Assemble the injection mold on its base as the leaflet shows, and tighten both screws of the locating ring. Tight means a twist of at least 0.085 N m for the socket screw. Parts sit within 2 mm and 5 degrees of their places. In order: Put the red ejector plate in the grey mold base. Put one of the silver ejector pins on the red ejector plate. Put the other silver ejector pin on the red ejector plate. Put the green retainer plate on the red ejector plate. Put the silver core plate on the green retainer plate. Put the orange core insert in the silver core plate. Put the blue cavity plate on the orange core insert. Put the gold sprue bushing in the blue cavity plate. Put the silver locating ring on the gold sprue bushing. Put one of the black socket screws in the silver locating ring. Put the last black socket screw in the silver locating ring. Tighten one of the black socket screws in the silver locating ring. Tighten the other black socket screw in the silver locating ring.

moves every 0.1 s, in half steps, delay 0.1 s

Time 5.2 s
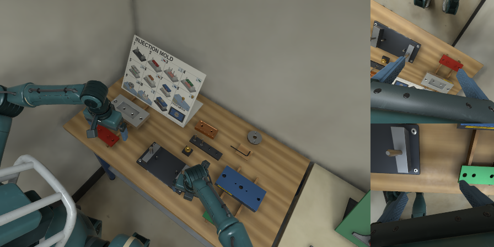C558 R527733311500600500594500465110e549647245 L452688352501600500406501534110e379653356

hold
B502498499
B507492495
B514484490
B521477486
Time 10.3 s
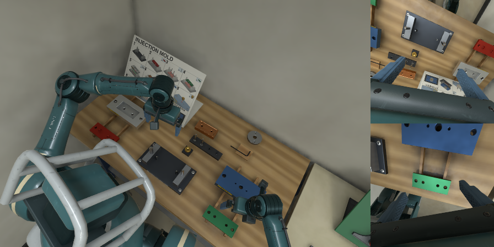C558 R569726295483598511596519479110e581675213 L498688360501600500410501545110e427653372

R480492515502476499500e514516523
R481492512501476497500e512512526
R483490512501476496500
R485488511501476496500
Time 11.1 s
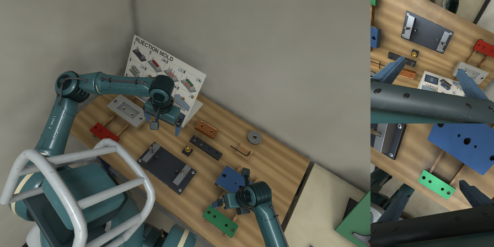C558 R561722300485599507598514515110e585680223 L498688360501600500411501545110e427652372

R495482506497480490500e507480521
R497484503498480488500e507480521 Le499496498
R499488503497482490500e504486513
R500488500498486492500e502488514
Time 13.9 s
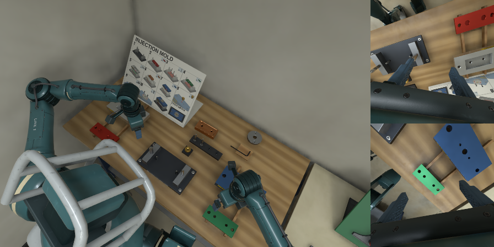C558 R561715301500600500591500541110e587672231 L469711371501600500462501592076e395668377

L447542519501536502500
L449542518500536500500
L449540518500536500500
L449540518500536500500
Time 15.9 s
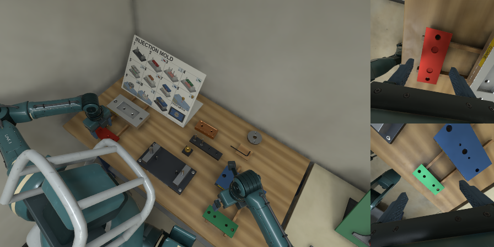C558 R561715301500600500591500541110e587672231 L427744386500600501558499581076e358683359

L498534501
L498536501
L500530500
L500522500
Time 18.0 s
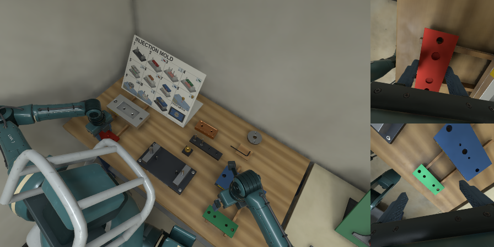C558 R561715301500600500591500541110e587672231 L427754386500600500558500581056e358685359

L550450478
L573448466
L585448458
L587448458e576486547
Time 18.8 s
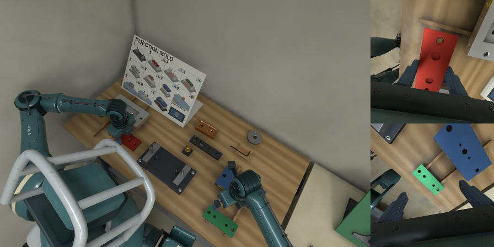C558 R561715301500600500591500541110e587672231 L459732370500600500557500582056e381681374

L598478452e610490524
L600490450e610494516
L600498452e613496506
L598500452e608494497
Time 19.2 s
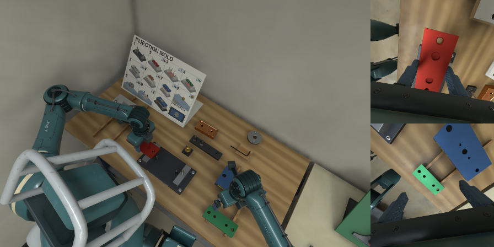C558 R561715301500600500591500541110e587672231 L480729360499600500558500582056e405678379

L598502452
R500500500 L592512454
L565542467
L534572483
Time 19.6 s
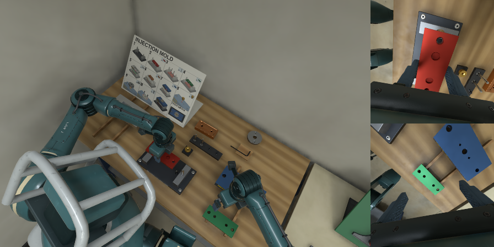C558 R561715301500600500591500541110e587673231 L500731350499600500558500582056e428678377

L511570496
L503548501
L498524501
hold
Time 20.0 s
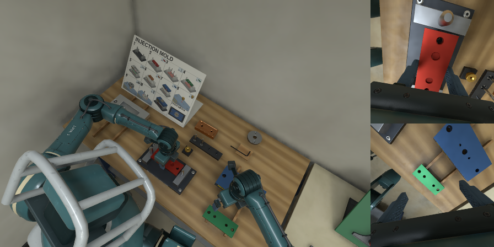C558 R561715301500600500591500541110e587673231 L503744349500600500557500582056e433685376

hold
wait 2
L499502498
L497508497502502499500
L497518497
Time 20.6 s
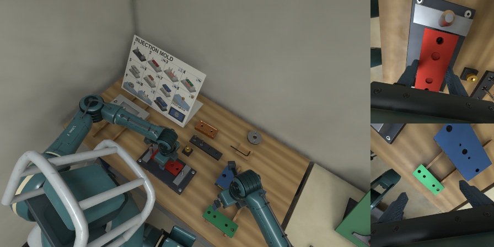C558 R561715301500600500591500541110e587673231 L503744349500600500557500582056e433686376

L500526500
L500530500
L500532500
L500530500
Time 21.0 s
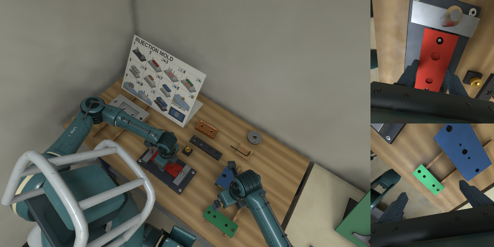C558 R561715301500600500591500541110e587673231 L502750349500600501558499581056e433689375

L500524500e501508497
L499514498e501504497
Le500498500
hold
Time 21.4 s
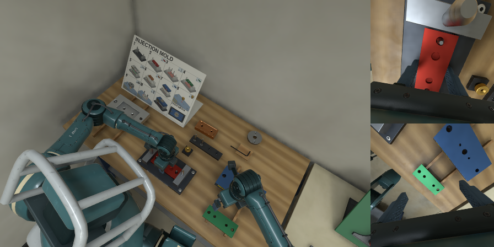C558 R561715301500600500591500541110e587672231 L503755349500600501558499581056e433691375

hold
R494504521500500500460 L500504500500500500512
R487512544500500500460 L500500500
R480520571500500500460 L498482501
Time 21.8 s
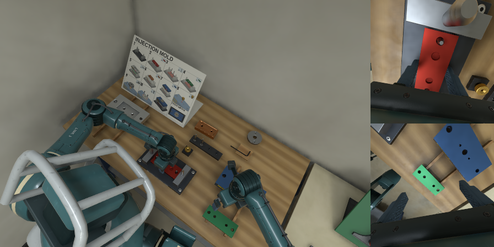C558 R560715302500600500591500541107e588672233 L502755349500600500558500581056e433691375

R475524588500498500460 L496456508500500500540
R470526598500498500460e499472609 L484434522500500500540
R469528600500500500460e491474610 L473420536500500500533
R469530602502500499460e484482608 L465414549
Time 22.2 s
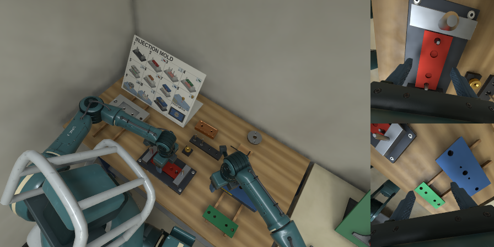C558 R555721320500600499591500542071e589666253 L501747351500600500558500581086e431687376

R470528604502500499466 L457420557
R470528604 L449444571
R469528602 L442472581
R469530602 L439494586
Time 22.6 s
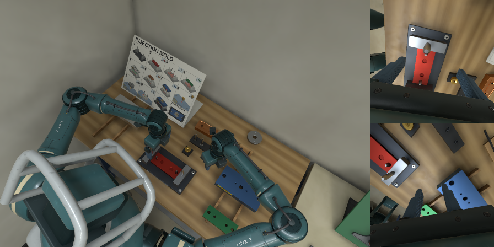C558 R549727341501600499591500541035e584664276 L492731363500600500558499581110e419678379

R470530604 L438506589
R470528604e444514589 L435514587e434502498
R471528601e438516584 L435516587e441500491
R472526597e434520577 L437516587
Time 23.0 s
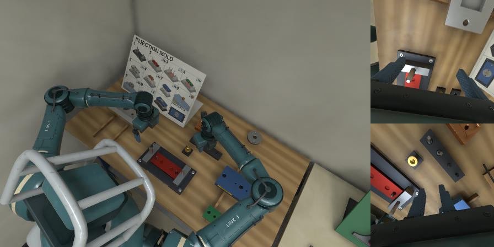C558 R542733363501600499591500542028e574667296 L478731382500600500558500581110e403679379

R474524590 L438516589
R480518569 L438516589
R487512546 L437514587
R496506522 L440514582
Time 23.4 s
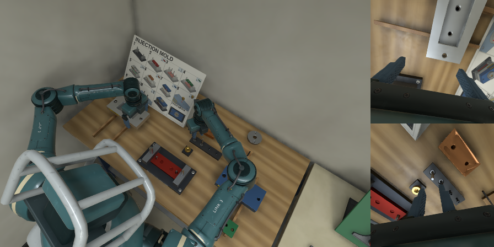C558 R537739382501600499591500542028e560672311 L464735401500600500558500581110e393681377

R500502508 L446514576
L460512559e491496499
L472506538e495494497
L485502519
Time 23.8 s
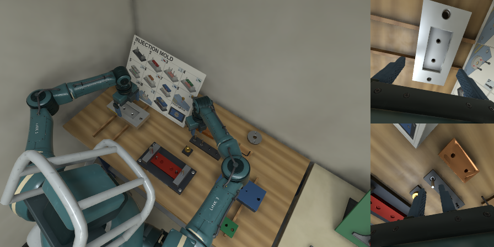C558 R536740385501600500591499542028e557674313 L453738416500600500558500581110e390682376

hold
hold
R500500500
R500502500
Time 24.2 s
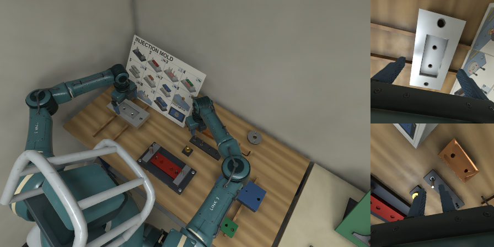C558 R536739385501600500591499542028e557673313 L451738419500600500558500581110e389681376

R502512499
R502524499
R502534499499502503500
R500536500
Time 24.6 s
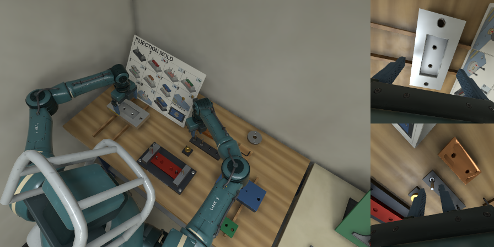C558 R537743384501600500591499541028e557675313 L451738419500600500558499581110e389681376

R500532500500500500500
R500526500
hold
R500504500
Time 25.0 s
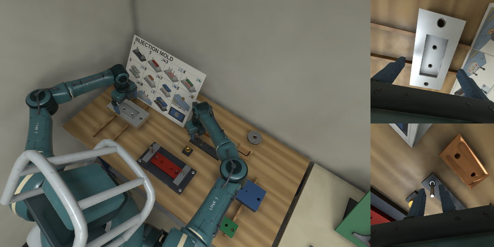C558 R537749384500600499591500541028e557679314 L451738419500600501558499581110e389681376

hold
R500500500500500500472
hold
hold
hold
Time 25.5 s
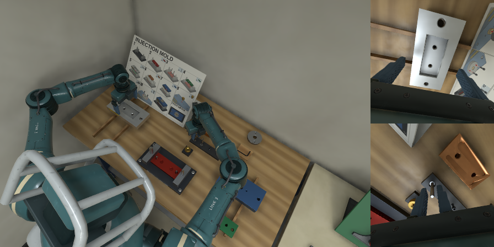C558 R537749384500600500591500541016e557679314 L451738419500600500558499581110e389681376

hold
hold
hold
hold
R499482498
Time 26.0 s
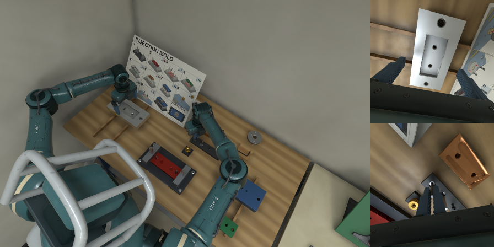C558 R537749384500600500591500541006e557679314 L451738419500600500558499581110e389681376

R494462494
R474454479500504500500e513466488
R454458462500510500500e516462484
R438470450500512500500e514466485
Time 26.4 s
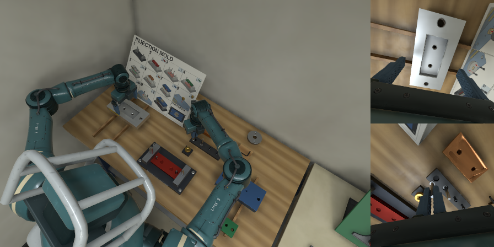C558 R533742381500600500592500539006e559675312 L451738419500600500558499581110e389681376

R428484443500514500500e509472489
R422492439498514501500
R424494438498514501500
R424496438500514500500 L500500500
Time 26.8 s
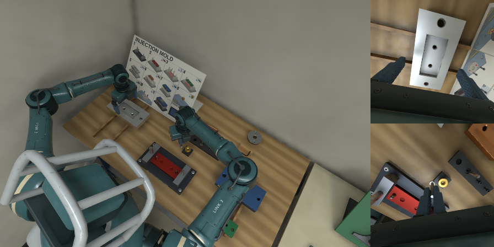C558 R517739369501600500596499530006e561669310 L451738419500600500558499581110e389681376

R424498440501514502500
R428500443499514503500e484486509
R438504450498512501500
R458510465500508500500
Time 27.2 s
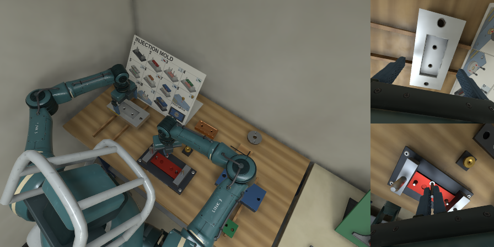C558 R502738357500600500598500519006e559666311 L451738419500600500558500581110e389681376

R477516480500504500500
R491514492
hold
hold
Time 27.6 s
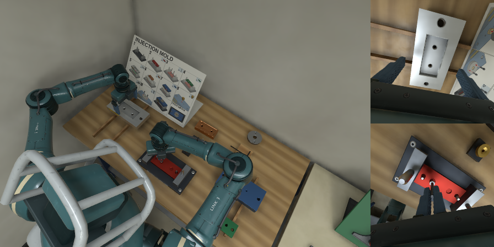C558 R497741353501600500599500517006e557666312 L451738419500600500558499581110e389681376

hold
R501502502
R501508504
R501512502
R500514500
R500514500
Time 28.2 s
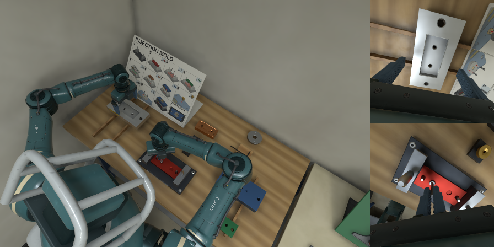C558 R497742353501600500599499517006e557667313 L451738419500600500558499581110e389681376

R500512500
hold
hold
R501504502500502500512
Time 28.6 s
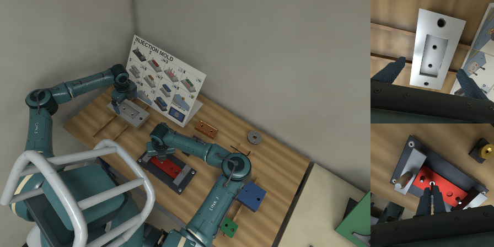C558 R497744353501600500599499517006e557668313 L451738419500600501558499581110e389681376

hold
R500502500501500502500
hold
R500488500
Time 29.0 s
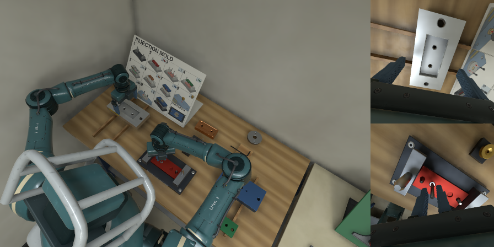C558 R497745353500600500599500516018e557668313 L451738419500600500558499581110e389681376

R500470500
R513452507500502500500
R533446517500504500500
R558460530500508500509e521480479
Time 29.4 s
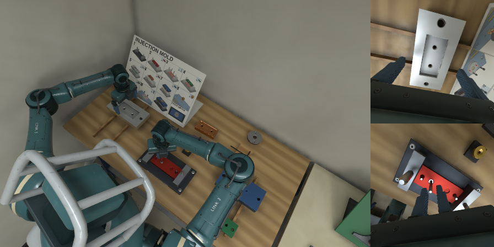C558 R499737354500600500599500515018e558666312 L451738419500600500558499581110e389681376

R578486542499512498500e523496480
R588506548500516500500e524508482
R593514550500516500500
R593514550500514500500
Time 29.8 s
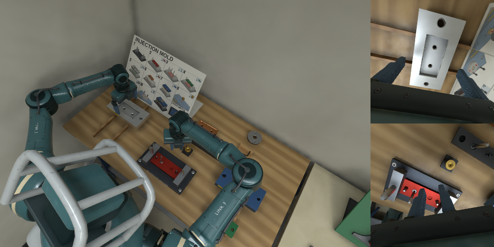C558 R516735363500600500600500506027e563664307 L451738419500600500558499581110e389681376

R591514551500514500500
R589514550502514499500
R583514545501514497500
R568510537501512497500
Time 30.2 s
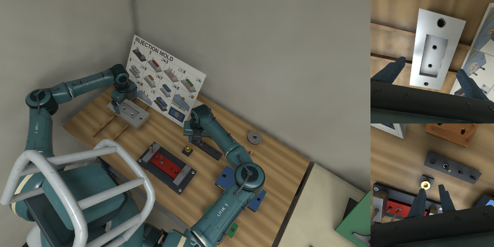C558 R536738374500600500600500495027e566669306 L451738419500600501558499581110e389681376

R548506527500508500500e494504506
R528502516500504500500
hold
hold
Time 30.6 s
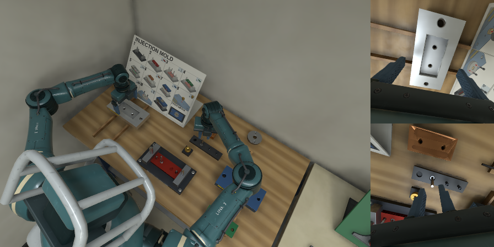C558 R545739379500600500600500490027e565671307 L451738419500600501558499581110e389681376

R500500500
hold
R501508502
R501522502502500499500
R500534500
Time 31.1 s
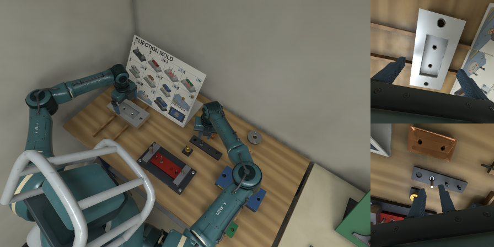C558 R545739379500600500600500490027e565671307 L451738419500600500558499581110e389681376

R500538500
R501536502
R500532500
R500522500
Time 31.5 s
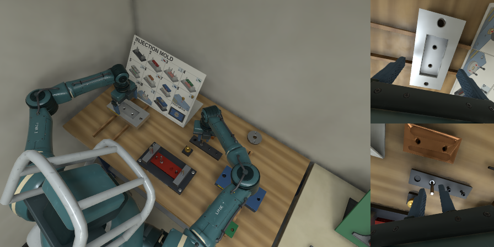C558 R545747379500600500600500490027e564676308 L451738419500600500558499581110e389681376

hold
hold
R500500500500500500472
hold
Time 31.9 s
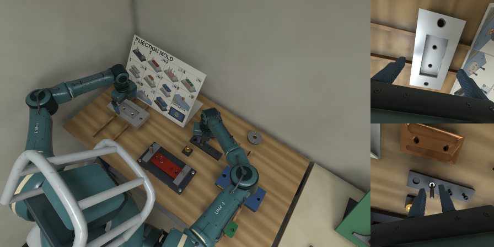C558 R545750379500600500600500490027e564677308 L451738419500600500558499581110e389681376

hold
hold
hold
hold
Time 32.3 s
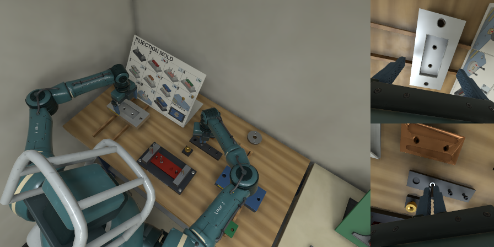C558 R545750379500600500600500490007e564677308 L451738419500600500558499581110e389681376

hold
hold
R499480498
R494462494500498500500
R478454477500490500500
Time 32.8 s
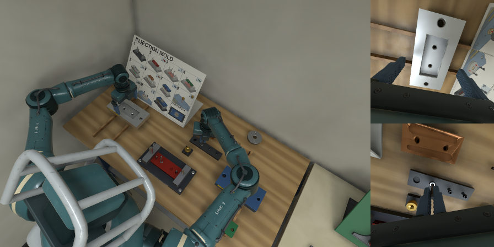C558 R545747379500600501600500490006e564677308 L451738419500600500558500581110e389681376

R458456461500482500500e516460478
R441468447500476500500
R432482437498474501500
R428492432498472501500
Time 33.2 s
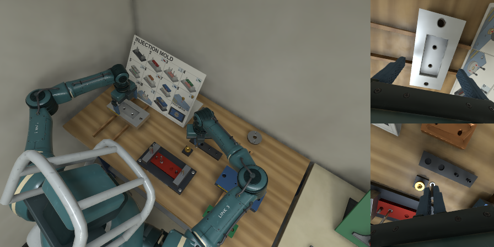C558 R535740370501600501600499505006e568669304 L451738419500600500558499581110e389681376

R428492432500470500500
R428496432498470501500e501486496
R431500434498472501500e494484502
R432502437498472501500
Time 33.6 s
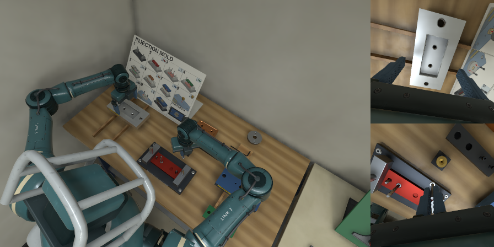C558 R520738355500600501597499526006e570667301 L451738419500600500558499581110e389681376

R441502445498476501500
R461512464498484501500
R479520481500492500500
R491514492
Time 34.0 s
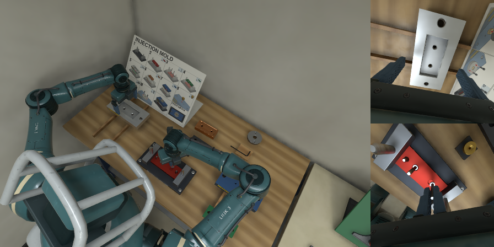C558 R509740345500600500592500540006e568665303 L451738419500600500558499581110e389681376

R497504499
hold
hold
R502504499
R502508499499500503500
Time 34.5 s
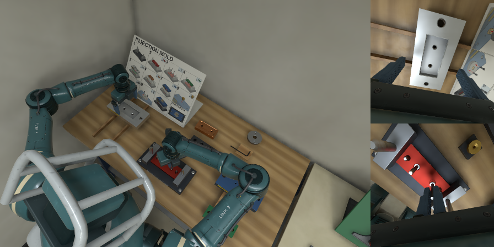C558 R508741345500600501591499541006e568666303 L451738419500600500558499581110e389681376

R502510499
R501512502
R500514500
R500512500
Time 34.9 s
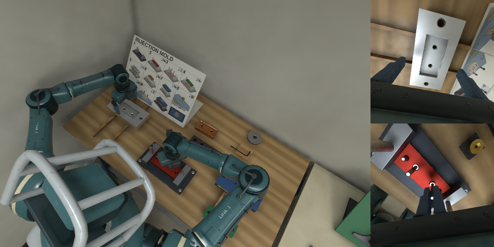C558 R509744345499600500591501541006e568668303 L451738419500600500558499581110e389681376

R500508500
hold
hold
R500502500500500500512
hold
